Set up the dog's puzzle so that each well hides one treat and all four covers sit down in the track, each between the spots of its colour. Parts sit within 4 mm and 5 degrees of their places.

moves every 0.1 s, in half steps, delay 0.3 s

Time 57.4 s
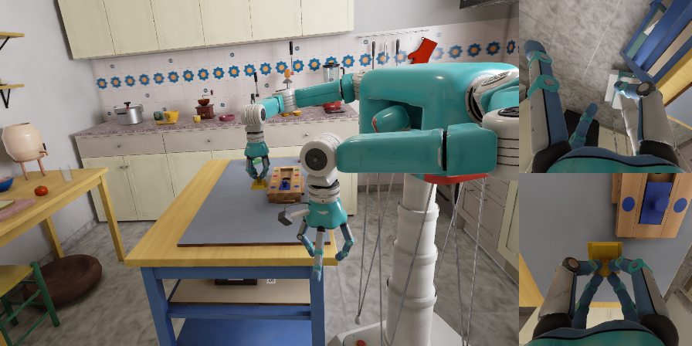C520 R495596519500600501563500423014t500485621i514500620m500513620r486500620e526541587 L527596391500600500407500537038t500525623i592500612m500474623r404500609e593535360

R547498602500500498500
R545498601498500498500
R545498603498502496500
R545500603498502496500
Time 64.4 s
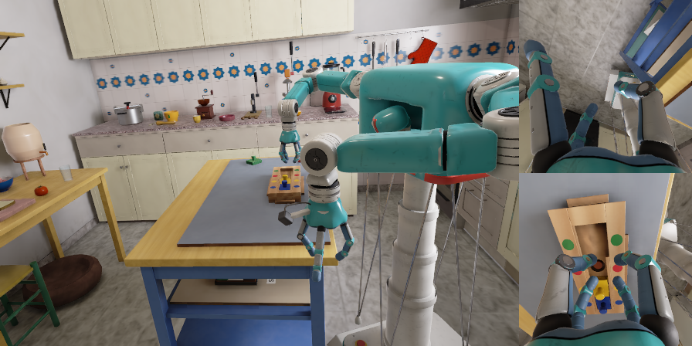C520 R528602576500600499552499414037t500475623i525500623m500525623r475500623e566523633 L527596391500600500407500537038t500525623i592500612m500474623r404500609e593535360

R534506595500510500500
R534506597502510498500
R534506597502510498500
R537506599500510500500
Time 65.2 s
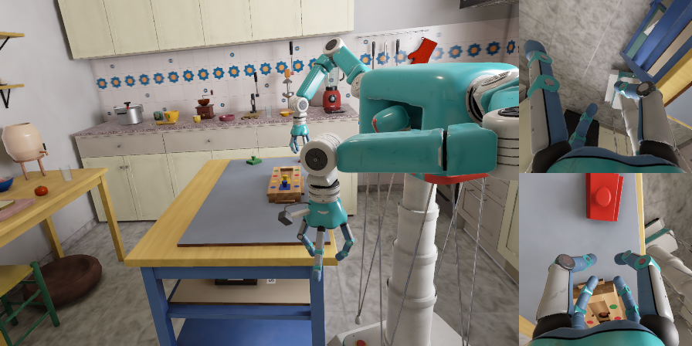C520 R544605619500600499537499407038t500474623i526500623m500526623r475500623e590498632 L527596391500600500407500537038t500525623i592500612m500474623r404500609e593535360

R518512545502506500500
R510510523
R503506508
hold
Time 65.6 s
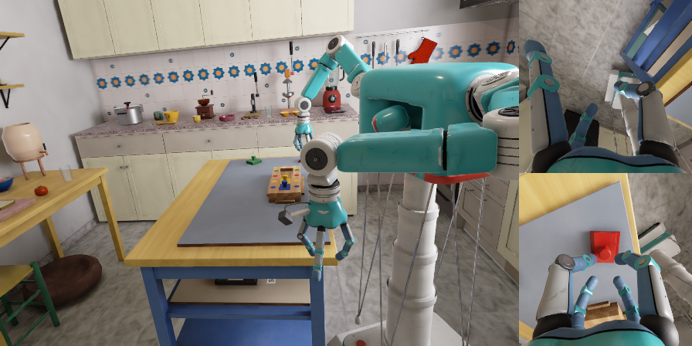C520 R549608634500600500531500405038t500474623i526500623m500526623r475500623e592497632 L527596391500600500407500537038t500525623i592500612m500474623r404500609e593535360

hold
R502498498
hold
R500500500
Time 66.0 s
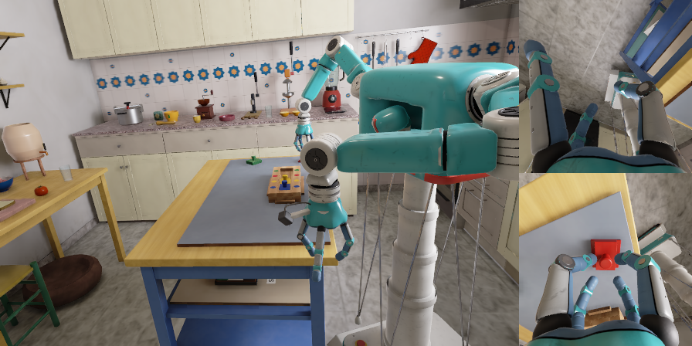C520 R549609635500600501531500405038t500474623i526500623m500526623r475500623e591497632 L527596391500600500407500537038t500525623i592500612m500474623r404500609e593535360

R500510498
R502522498t500504500i496500500m500496500r504500500
R502526498t500504499i493500498m500493498r507500498
R500524500t500503500i496500500m500497500r503500500
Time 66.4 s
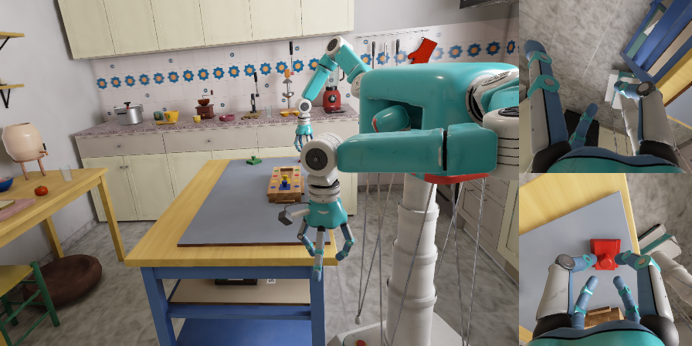C520 R549610635500600501531500405038t500474623i526500623m500526623r475500623e591498632 L527596391500600500407500537038t500525623i592500612m500474623r404500609e593535360

R500514500t500505498i492500497m500493497r507500497
Rt500510496i486500494m500486494r514500494
Rt500500501i501500501m500501501r499500501
Rt500500501i501500502m500501502r499500502
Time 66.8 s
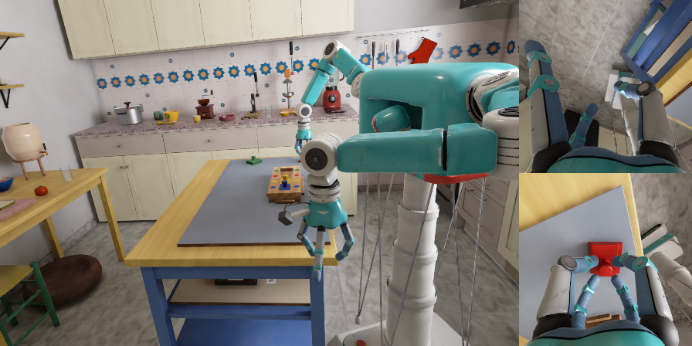C520 R549616635500600500531500405027t500480622i519500622m500520622r481500622e588501633 L527596391500600500407500537038t500525623i592500612m500474623r404500609e593535360

R502498500t500498501i501500501m500502502r499500501
Rt500508497i488500495m500489495r512500495
Rt500514493i479500489m500479489r521500489
Rt500502501i501500501m500498501r497500501
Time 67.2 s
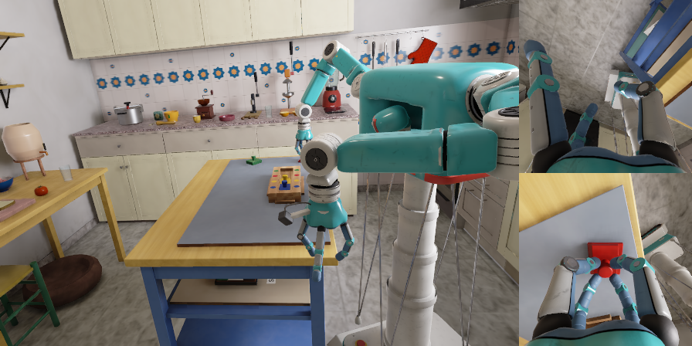C520 R549616635500600501531500405024t500481622i518500623m500518622r482500622e588501633 L527596391500600500407500537038t500525623i592500612m500474623r404500609e593535360

Rt500501500i497500499m500499500r503500499
Rt500507497i488500494m500490495r512500494
Rt500514492i479500487m500480488r522500487
Rt500513492m500481488r520500488
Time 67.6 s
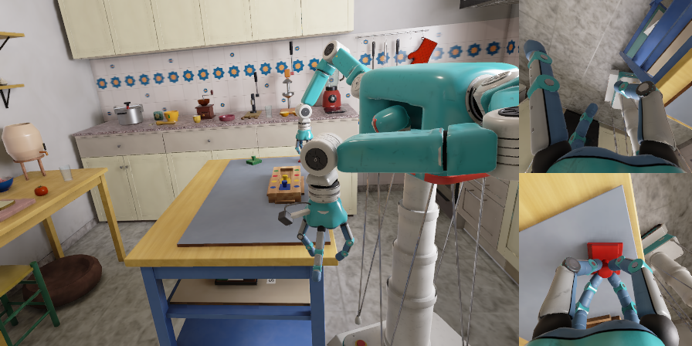C520 R549616635500600501531500405017t500484622i515500622m500515622r484500622e588501633 L527596391500600500407500537038t500525623i592500612m500474623r404500609e593535360

Ri481500488m500482489
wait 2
R500480498
R497462490
R485452467500494500500
R471452440500490500500
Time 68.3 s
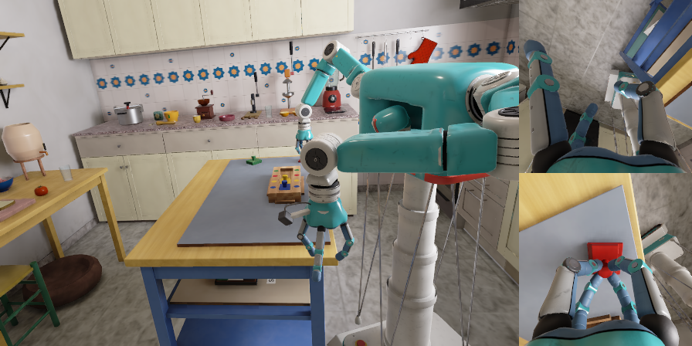C520 R549615635500600500531500405014t500485621i514500621m500513621r486500621e589501633 L527596391500600500407500537038t500525623i592500612m500474623r404500609e593535360

R461460423500486500500
R459472415500484500500
R458478411500484500500
R458480411498486500500
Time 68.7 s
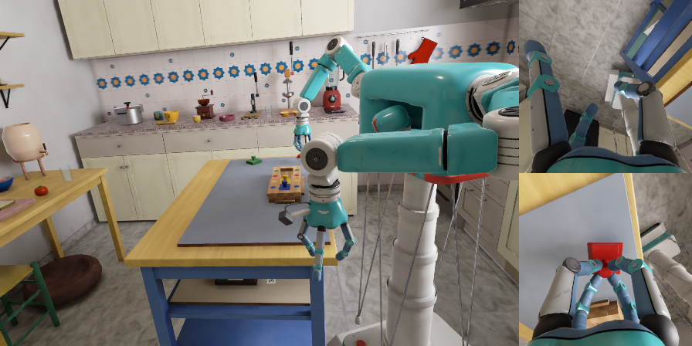C520 R545606625500600501536501407014t500485621i514500621m500513621r486500621e590497632 L527596391500600500407500537038t500525623i592500612m500474623r404500609e593535360

R456482411496486498500
R456482411496484498500
R456484411496484498500
R458490411496484498500
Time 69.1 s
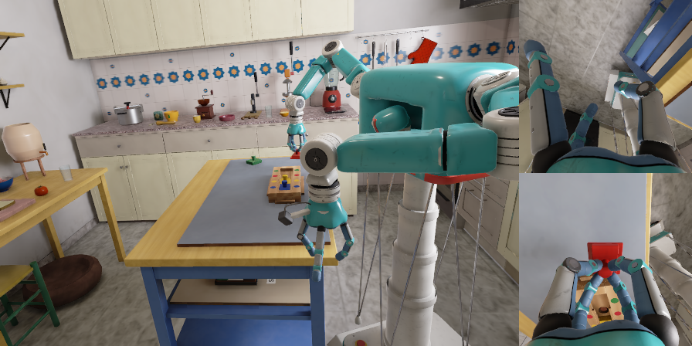C520 R535602606501600500547500412014t500485621i514500621m500513621r486500621e583505634 L527596391500600500407500537038t500525623i592500612m500474623r404500609e593535360

R463502421496486496500
R470514436496490496500
R480516458496492498500
R490512477496494498500
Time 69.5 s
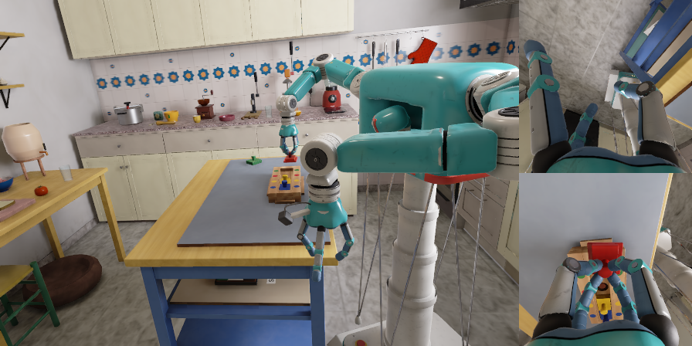C520 R525600586503600497557496418014t500485621i514500621m500513621r486500621e570519633 L527596391500600500407500537038t500525623i592500612m500474623r404500609e593535360

R497508490
R500504498
R502502502
hold
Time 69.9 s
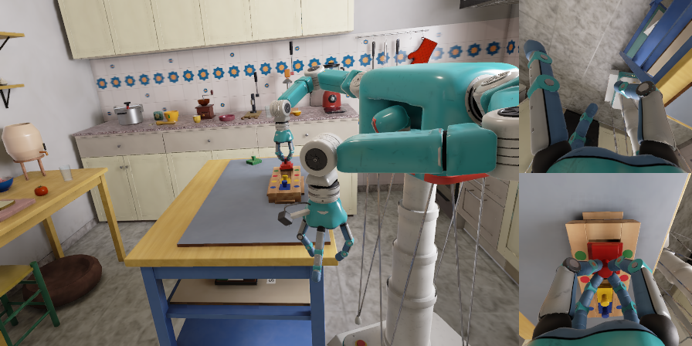C520 R521603578505600495561493421014t500485621i514500621m500513621r486500621e564526632 L527596391500600500407500537038t500525623i592500612m500474623r404500609e593535360

R502498500
hold
hold
hold
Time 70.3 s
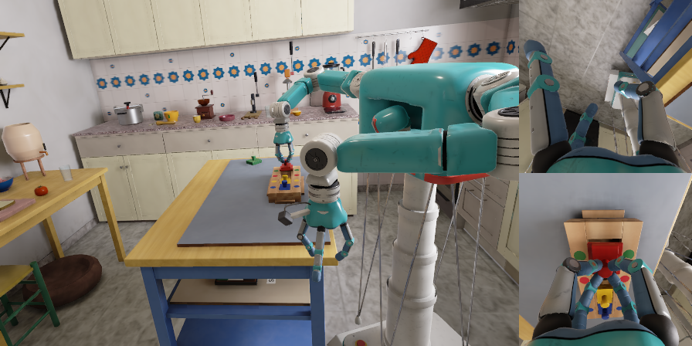C520 R521604578505600495561493421014t500485621i514500621m500513621r486500621e564527632 L527596391500600500407500537038t500525623i592500612m500474623r404500609e593535360

R502498500
R502502500
R504506498
R502508500
R500504502
R498500504
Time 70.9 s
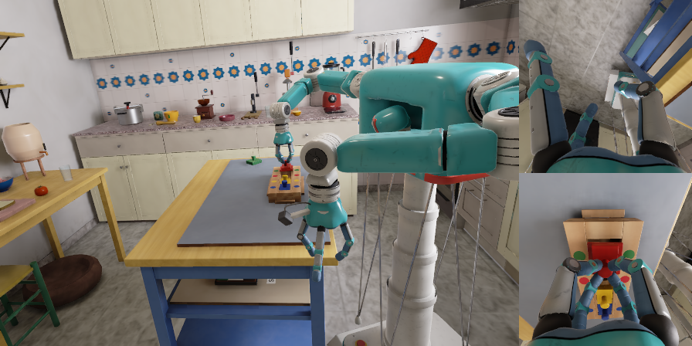C520 R521605577505600495561493421014t500485621i514500621m500513621r486500621e564527632 L527596391500600500407500537038t500525623i592500612m500474623r404500609e593535360

R500500504504500504500
R504502500509500507500
R506504496511500507500
R503506494
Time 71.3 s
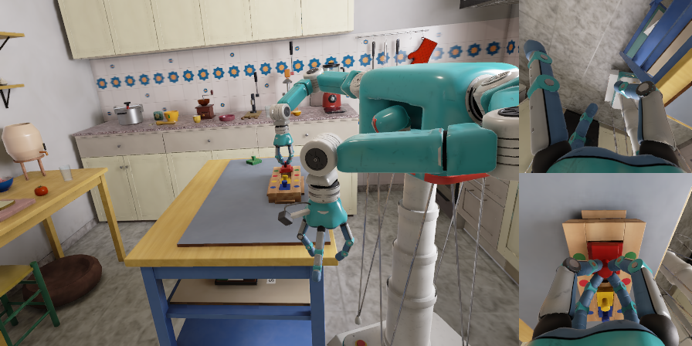C520 R521606578504600496562494421014t500485621i514500621m500513621r486500621e563528631 L527596391500600500407500537038t500525623i592500612m500474623r404500609e593535360

R502508496502500502500
R502508500
R502508500
R502508500
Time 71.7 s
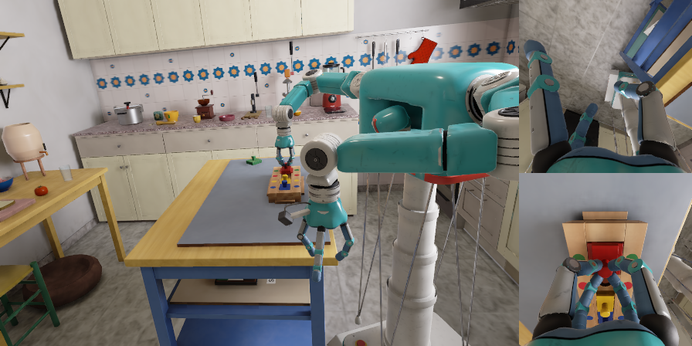C520 R521608577501600501562500421014t500485621i514500621m500513621r486500621e562530631 L527596391500600500407500537038t500525623i592500612m500474623r404500609e593535360

R502508500
R502508500
R502510502
R502496502
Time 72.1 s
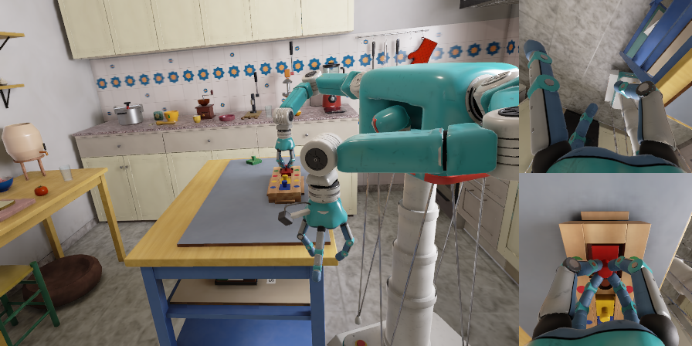C520 R522610577500600501562501421014t500485621i514500621m500513621r486500621e562531631 L527596391500600500407500537038t500525623i592500612m500474623r404500609e593535360

hold
R500498500
hold
hold
